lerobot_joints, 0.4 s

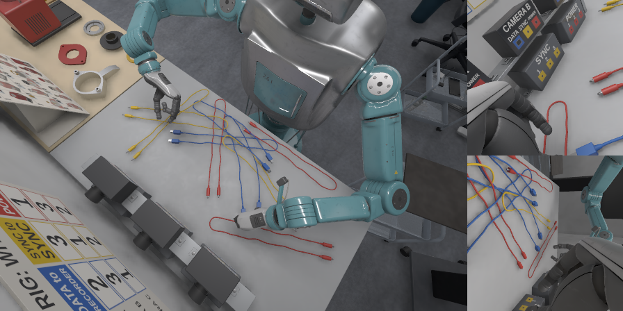R joints 48 72 -29 124 105 -54 -87, 486 -220 175, 65 23 -72, -33 94 0, 12, tips 15 27 125, 15 66 125, 6 43 74. L joints 63 46 -47 105 65 -71 14, 555 182 83, -10 -9 -99, -83 56 3, 18, tips 15 -22 125, 16 -68 126, 6 -44 74. Torso joints 194. Base. Camera 659 174 809, -31 -20 -93, -62 78 4
{"right_j1.pos": 47.6, "right_j2.pos": 71.9, "right_j3.pos": -29.1, "right_j4.pos": 124.2, "right_j5.pos": 105.2, "right_j6.pos": -53.7, "right_j7.pos": -87.3, "right_grip.pos": 13, "right_thumb_x.pos": 15.3, "right_thumb_y.pos": 27.4, "right_thumb_z.pos": 124.6, "right_index_x.pos": 15.2, "right_index_y.pos": 66.1, "right_index_z.pos": 125.5, "right_middle_x.pos": 6.4, "right_middle_y.pos": 43.4, "right_middle_z.pos": 74.3, "left_j1.pos": 62.5, "left_j2.pos": 45.9, "left_j3.pos": -46.6, "left_j4.pos": 105.1, "left_j5.pos": 65.2, "left_j6.pos": -70.7, "left_j7.pos": 13.7, "left_grip.pos": 19, "left_thumb_x.pos": 15.3, "left_thumb_y.pos": -22.5, "left_thumb_z.pos": 124.7, "left_index_x.pos": 15.6, "left_index_y.pos": -68.3, "left_index_z.pos": 125.8, "left_middle_x.pos": 6.2, "left_middle_y.pos": -43.5, "left_middle_z.pos": 74.2, "t1.pos": 193.9, "forward.pos": 0.0, "left.pos": 0.0, "turn_left.pos": 0.0}

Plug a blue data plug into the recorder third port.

{"right_j1.pos": 47.6, "right_j2.pos": 71.9, "right_j3.pos": -29.1, "right_j4.pos": 124.2, "right_j5.pos": 105.2, "right_j6.pos": -53.7, "right_j7.pos": -87.4, "right_grip.pos": 13, "right_thumb_x.pos": 15.4, "right_thumb_y.pos": 27.4, "right_thumb_z.pos": 124.6, "right_index_x.pos": 15.0, "right_index_y.pos": 66.6, "right_index_z.pos": 125.1, "right_middle_x.pos": 6.3, "right_middle_y.pos": 43.5, "right_middle_z.pos": 74.7, "left_j1.pos": 60.4, "left_j2.pos": 44.0, "left_j3.pos": -46.9, "left_j4.pos": 95.9, "left_j5.pos": 74.8, "left_j6.pos": -66.1, "left_j7.pos": -5.8, "left_grip.pos": 10, "left_thumb_x.pos": 15.2, "left_thumb_y.pos": -27.6, "left_thumb_z.pos": 123.9, "left_index_x.pos": 15.1, "left_index_y.pos": -65.0, "left_index_z.pos": 124.8, "left_middle_x.pos": 5.7, "left_middle_y.pos": -43.6, "left_middle_z.pos": 74.4, "t1.pos": 193.9, "forward.pos": 0.0, "left.pos": 0.0, "turn_left.pos": 0.0}
